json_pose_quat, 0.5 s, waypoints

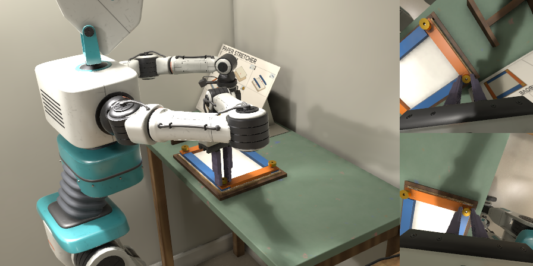R 323 -237 50, 0 0 -100, -100 -4 0, 25. L 531 1 51, 0 0 -100, 55 83 0, 25. Base. Camera -365 -1206 771, 49 76 -43, 82 -56 -7
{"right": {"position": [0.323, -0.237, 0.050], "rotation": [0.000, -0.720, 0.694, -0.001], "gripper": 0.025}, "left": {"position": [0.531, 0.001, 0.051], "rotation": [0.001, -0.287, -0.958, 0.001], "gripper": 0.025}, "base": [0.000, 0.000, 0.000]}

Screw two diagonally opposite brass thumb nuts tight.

{"right": {"position": [0.323, -0.238, 0.050], "rotation": [0.001, -0.719, 0.695, 0.000], "gripper": 0.040}, "left": {"rotation": [0.001, -0.290, -0.957, 0.001], "gripper": 0.040}}
